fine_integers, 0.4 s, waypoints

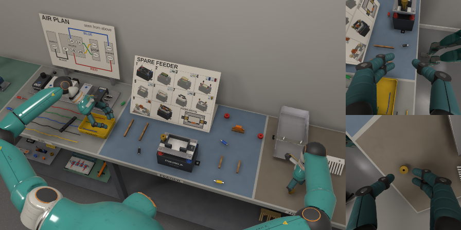R 494 -520 939, 0 0 -100, 87 -49 0, 38, tips 0 -28 146, 12 27 147, -12 26 147. L 481 287 1045, 5 -62 -78, -100 -9 0, 37, tips 0 27 145, 12 -27 147, -12 -26 147. Base. Camera -178 -278 2054, 59 23 -77, 33 -94 -3
49402,-51962,93901,-27100,-15874,-20,3769,0,-2805,14578,1152,2699,14672,-1152,2650,14670,48148,28680,104476,19183,-17556,6707,3652,0,2713,14527,1152,-2671,14691,-1151,-2626,14685,0,0,0

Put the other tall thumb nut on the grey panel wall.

49298,-52003,89125,-27099,-15870,-18,3749,0,-2764,14584,1152,2664,14708,-1151,2687,14678,48157,28648,104455,19187,-17555,6688,3681,0,2798,14511,1151,-2681,14685,-1152,-2615,14691,1,-5,-3
